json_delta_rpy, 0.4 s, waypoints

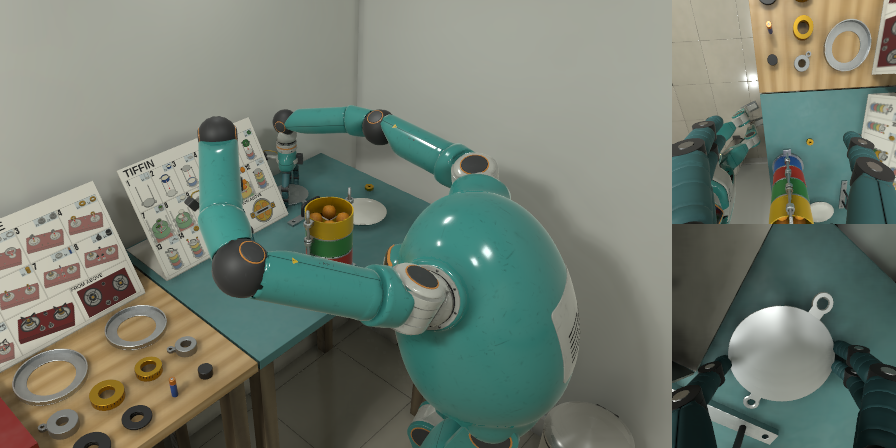R 647 -398 875, -1 -2 -100, 31 -95 1, 109, tips 0 -66 145, 12 60 146, -12 60 147. L 463 203 1149, 1 0 -100, 90 -43 1, 126, tips 0 75 146, 12 -74 147, -12 -74 147. Base. Camera -192 1120 1945, 34 -75 -57, -91 -41 0

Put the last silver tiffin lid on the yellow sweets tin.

{"right": {"position": {"x": -5.9, "y": -0.7, "z": 66.2}, "rotation": {"roll": -0.8, "pitch": 0.1, "yaw": 0.2}, "grip": 0.75, "thumb": {"thumb_x": 0.0, "thumb_y": 19.1, "thumb_z": 2.8}, "index": {"index_x": 0.0, "index_y": -13.5, "index_z": 1.2}, "middle": {"middle_x": 0.0, "middle_y": -13.4, "middle_z": 1.3}}, "left": {"position": {"x": 0.8, "y": -0.4, "z": -0.2}, "thumb": {"thumb_x": 0.0, "thumb_y": -0.8, "thumb_z": -0.2}, "index": {"index_x": 0.0, "index_y": 0.9, "index_z": -0.1}, "middle": {"middle_x": 0.0, "middle_y": -0.1, "middle_z": -0.1}}, "base": {"forward": 0.1, "left": -0.1, "turn_left": 0.0}}
